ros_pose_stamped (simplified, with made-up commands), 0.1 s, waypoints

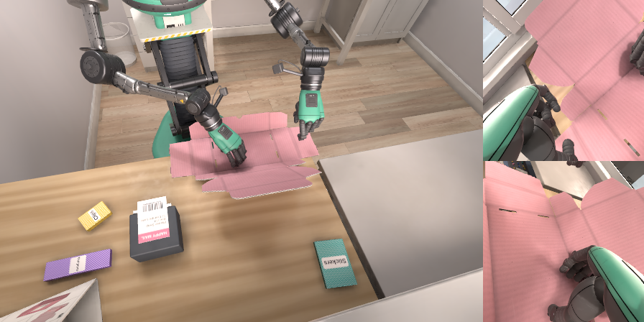R 554 36 767, 1 0 -100, 81 59 1, 52, tips 14 13 124, 21 82 126, 4 80 125, -12 81 122, -28 82 110. L 597 248 857, -2 0 -100, -94 33 2, 29, tips 16 -16 107, 16 -78 107, 6 -44 74, -10 -40 66, -21 -39 60. Base. Camera 980 -136 1447, -48 24 -84, 37 93 5
right_pose: {position: {x: 0.5543, y: 0.0362, z: 0.7673}, orientation: {x: 0.452, y: 0.892, z: 0.002, w: 0.005}}
right_gripper: {position: 0.0524}
right_thumb: {thumb_x: 0.0145, thumb_y: 0.0131, thumb_z: 0.1241}
right_index: {index_x: 0.0211, index_y: 0.0816, index_z: 0.1257}
right_middle: {middle_x: 0.0040, middle_y: 0.0795, middle_z: 0.1253}
right_ring: {ring_x: -0.0121, ring_y: 0.0809, ring_z: 0.1216}
right_little: {little_x: -0.0278, little_y: 0.0824, little_z: 0.1095}
left_pose: {position: {x: 0.5973, y: 0.2478, z: 0.8567}, orientation: {x: 0.577, y: -0.817, z: -0.007, w: 0.008}}
left_gripper: {position: 0.0294}
left_thumb: {thumb_x: 0.0162, thumb_y: -0.0162, thumb_z: 0.1070}
left_index: {index_x: 0.0161, index_y: -0.0778, index_z: 0.1072}
left_middle: {middle_x: 0.0060, middle_y: -0.0435, middle_z: 0.0742}
left_ring: {ring_x: -0.0097, ring_y: -0.0401, ring_z: 0.0660}
left_little: {little_x: -0.0214, little_y: -0.0390, little_z: 0.0598}
base: {forward: 0.0000, left: 0.0000, turn_left: 0.000}

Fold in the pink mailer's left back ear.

right_pose: {position: {x: 0.5514, y: 0.0327, z: 0.7531}, orientation: {x: 0.455, y: 0.890, z: -0.005, w: 0.002}}
right_gripper: {position: 0.0546}
right_thumb: {thumb_x: 0.0148, thumb_y: 0.0117, thumb_z: 0.1250}
right_index: {index_x: 0.0212, index_y: 0.0796, index_z: 0.1257}
right_middle: {middle_x: 0.0039, middle_y: 0.0815, middle_z: 0.1259}
right_ring: {ring_x: -0.0121, ring_y: 0.0805, ring_z: 0.1216}
left_pose: {position: {x: 0.6514, y: 0.2727, z: 0.8603}, orientation: {x: 0.584, y: -0.809, z: -0.054, w: 0.039}}
left_gripper: {position: 0.0289}
left_thumb: {thumb_x: 0.0153, thumb_y: -0.0171, thumb_z: 0.1061}
left_index: {index_x: 0.0158, index_y: -0.0781, index_z: 0.1070}
left_middle: {middle_x: 0.0060, middle_y: -0.0435, middle_z: 0.0743}
left_ring: {ring_x: -0.0098, ring_y: -0.0402, ring_z: 0.0664}
left_little: {little_x: -0.0209, little_y: -0.0389, little_z: 0.0602}
base: {forward: 0.0004, left: -0.0002, turn_left: 0.000}
